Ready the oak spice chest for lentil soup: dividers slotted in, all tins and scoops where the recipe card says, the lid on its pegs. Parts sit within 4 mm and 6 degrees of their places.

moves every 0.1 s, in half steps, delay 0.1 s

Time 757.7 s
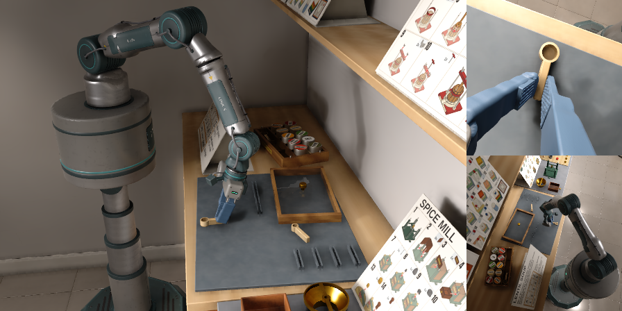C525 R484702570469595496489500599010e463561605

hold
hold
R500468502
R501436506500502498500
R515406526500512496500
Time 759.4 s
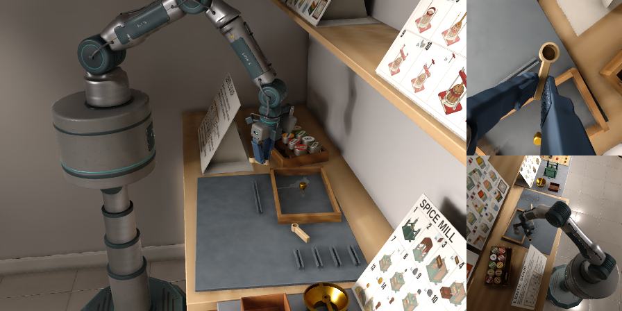C525 R524682631491599512577499564010e471544638

R556500632493542492500
R545500635494534494500
R533500636494526494500
R522500638494518495500
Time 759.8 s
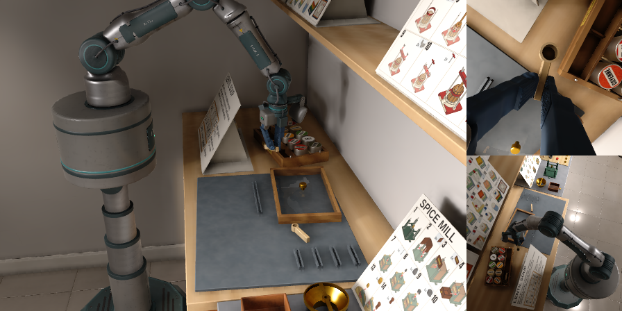C525 R535682657498600509592498540010e475544655

R516500639493512495500
R510500637493508495500
R509502629493506495500
R507500602495504496500
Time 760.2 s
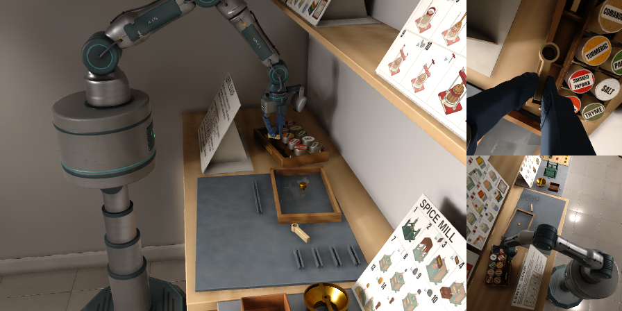C525 R538683685501600504595497532010e476545673

R503498571497502497500
R501496534
hold
R499498497
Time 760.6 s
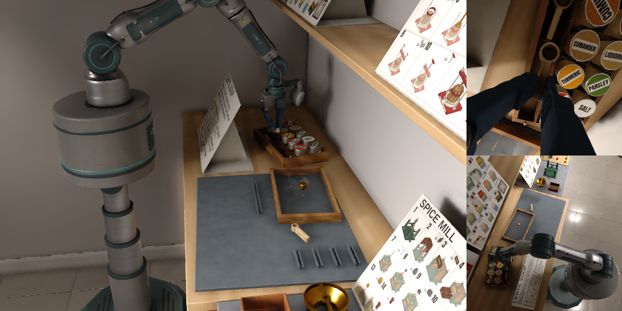C525 R539683698503600501595497531010e475546684

hold
hold
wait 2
R497496497
hold
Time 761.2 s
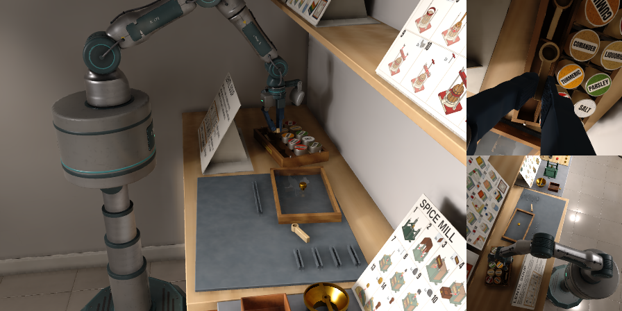C525 R539683698503600502595497531010e475547684

hold
hold
R499510497501504498500
R499524496499506497500
R499534496
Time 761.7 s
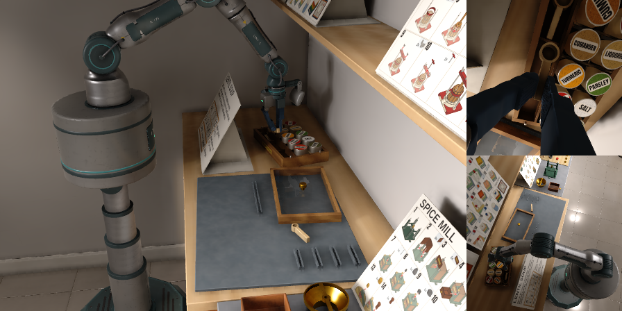C525 R539684698504600502595496530010e475547684

R499534498
R498534499
R496534499
R498528499
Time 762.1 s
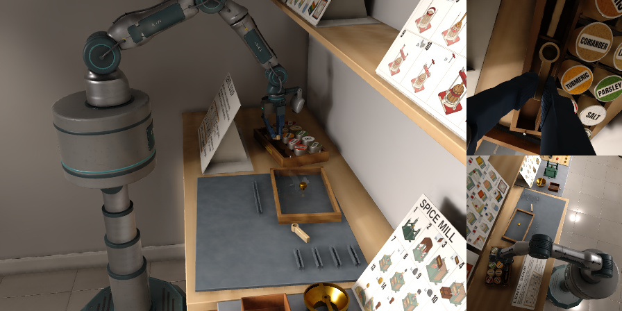C525 R539691697504600501596496529010e478552684

R498524499
R498516501
R495510503
hold
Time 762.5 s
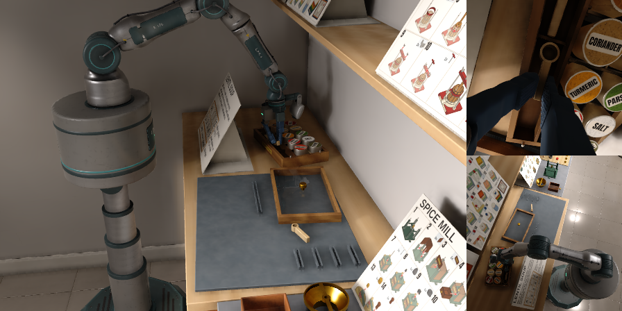C525 R539697697504600501596496529010e480556685

hold
hold
R498496499500500500510
R498496499500500500505
hold
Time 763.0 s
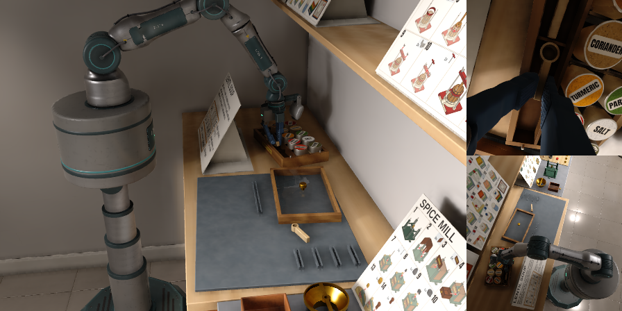C525 R539698698504600501596496529010e480557685

hold
hold
hold
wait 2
R498468493
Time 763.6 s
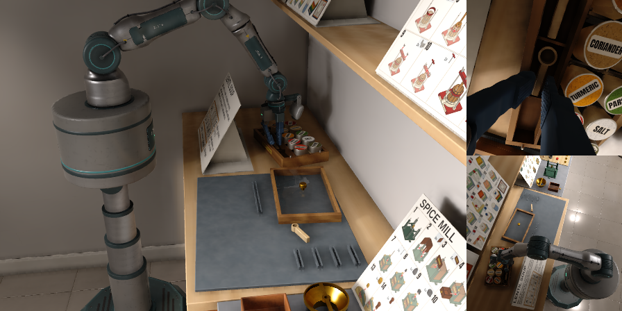C525 R539697698504600501596496529015e480557685

R499444481502498501500
R500436444508496502500
R499454406511496504509
R503476377513494506500
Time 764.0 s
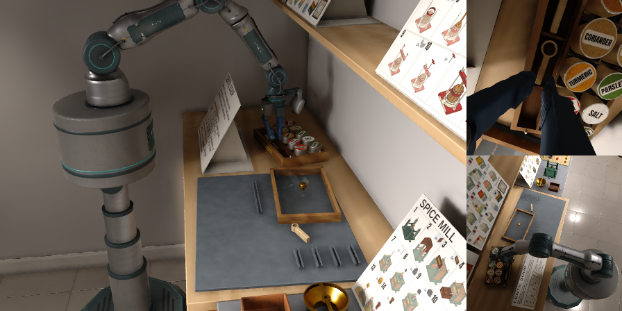C525 R539689693504600503595496530015e478550681

R505492367513492506500
R503500366514492509500
R501498365514494507500
R500500366512494507500
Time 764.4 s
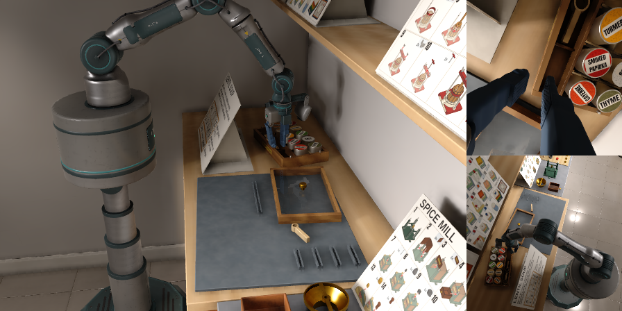C525 R540687667499599512594497534024e479550662

R500500365512492507500
R502500368512492507500
R503500367512492507500
R501500370512492507500
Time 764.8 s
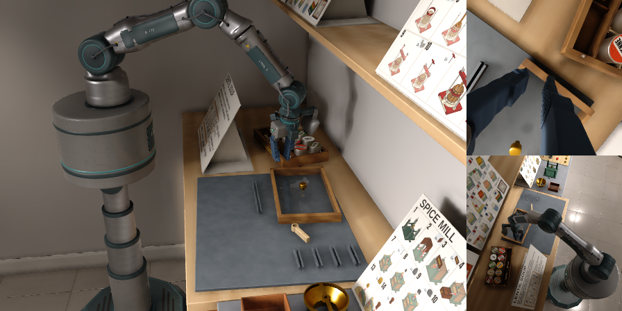C525 R541687639493597521592498539024e479557642

R500498377510494507500
R499498402508496506500
R498498433505496504500
R499498469
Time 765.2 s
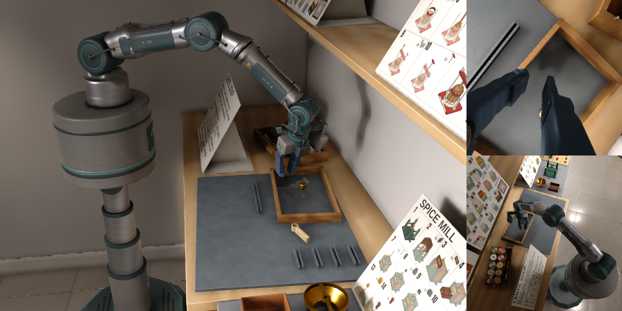C525 R542687614487595529590500543024e478571626

hold
hold
R496498503
hold
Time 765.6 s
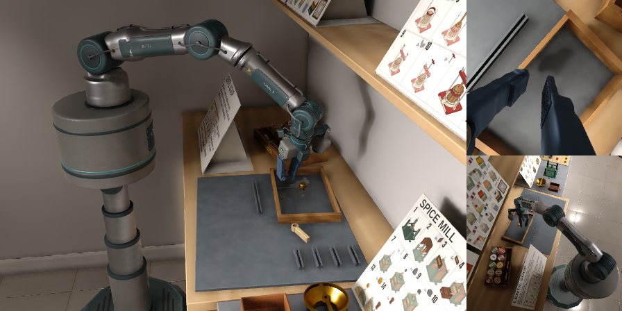C525 R542687610485594529590500544024e478575624

hold
hold
R498498504
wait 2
R496496503
hold
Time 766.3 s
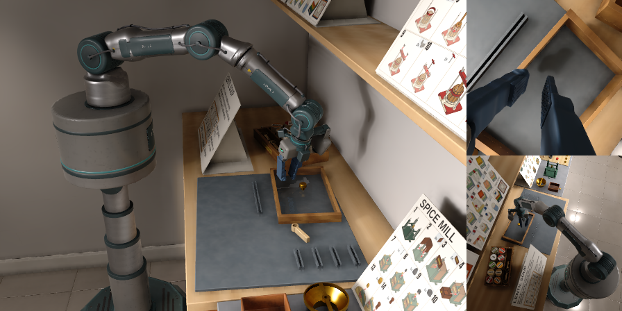C525 R542688610485595529590500544024e478575624

B500497500
B500489500
B500476500
B500463500
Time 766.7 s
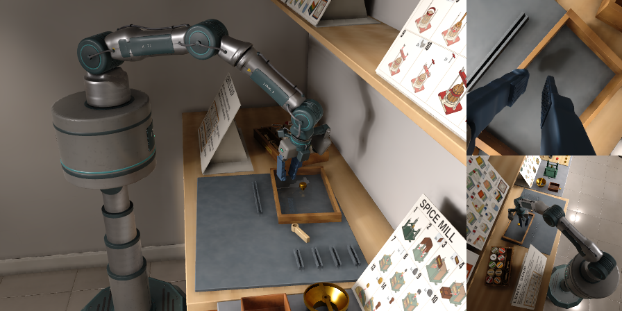C525 R542687609485595529590500544024e478575623

B500452499
B500443499
B500437499
B500433499
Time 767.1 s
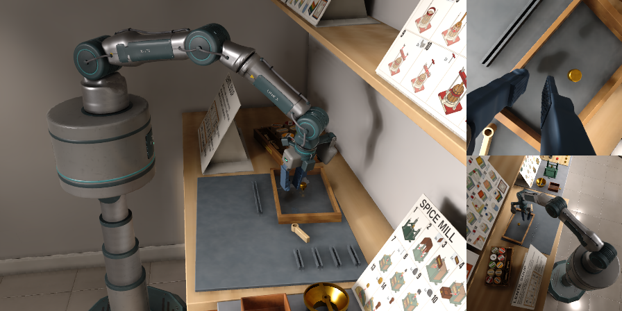C525 R544687590486595529590500544024e479575604

B500433499
B500436499
B500442499
R497496505500500500500 B500449499
